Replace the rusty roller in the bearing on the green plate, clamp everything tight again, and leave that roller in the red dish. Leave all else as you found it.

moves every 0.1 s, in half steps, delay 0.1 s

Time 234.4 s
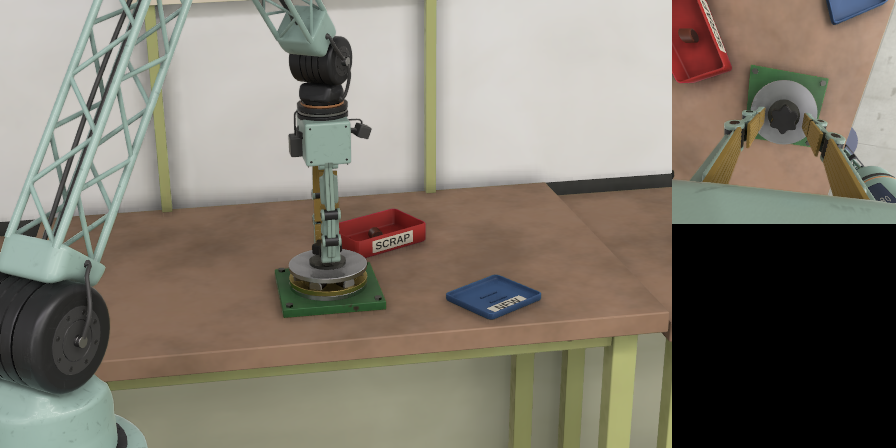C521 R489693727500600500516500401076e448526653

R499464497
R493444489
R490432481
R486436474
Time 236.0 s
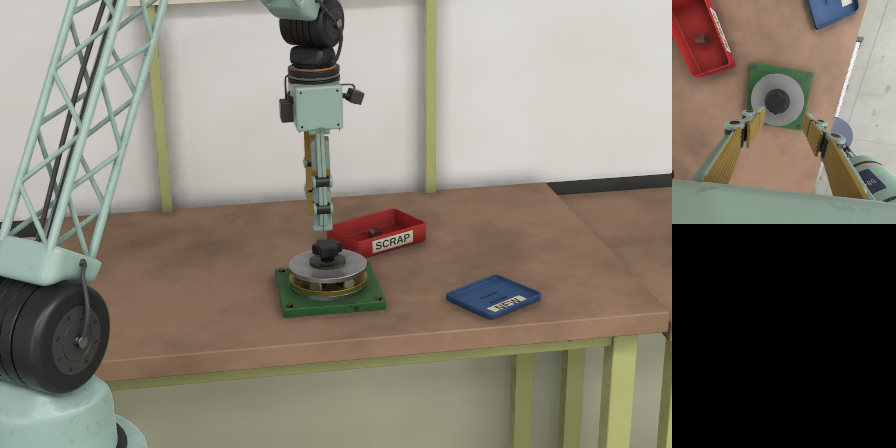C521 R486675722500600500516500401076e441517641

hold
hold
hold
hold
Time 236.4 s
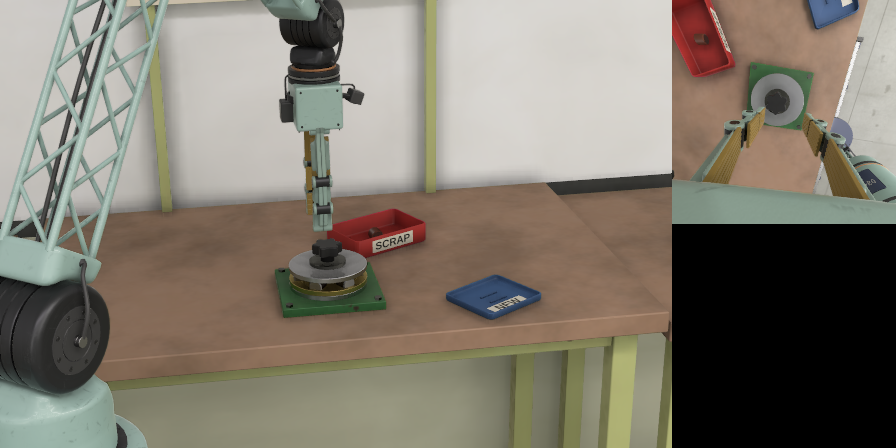C521 R486675722500600500516500401076e441517641

done
